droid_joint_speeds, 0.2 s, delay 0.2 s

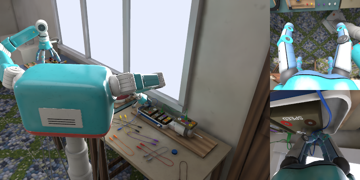R joints 59 47 -92 79 40 -75 74, 520 -413 75, 30 -56 -77, 93 -3 38, 0, tips 0 1 120, 6 0 124, 0 14 123, -11 0 122. L joints 79 62 -41 108 -77 115 -24, 407 259 474, 0 0 -100, 0 -100 0, 126, tips 0 73 123, 73 0 123, 0 -73 123, -73 0 123. Torso joints 569. Base. Camera -930 -368 1046, 86 4 -50, 5 -100 2

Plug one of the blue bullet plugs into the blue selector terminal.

[0.00, 0.00, 0.00, 0.00, 0.00, 0.00, 0.00, 0.81, 0.000, -0.039, 0.011, 0.063, 0.000, 0.019, 0.000, 0.057, 0.022, -0.056, 0.000, 0.022, 0.00, 0.00, 0.00, 0.00, 0.00, 0.00, 0.00, 0.00, 0.000, 0.000, 0.000, 0.000, 0.000, 0.000, 0.000, 0.000, 0.000, 0.000, 0.000, 0.000, 0.000, 0.000, 0.000, 0.00]
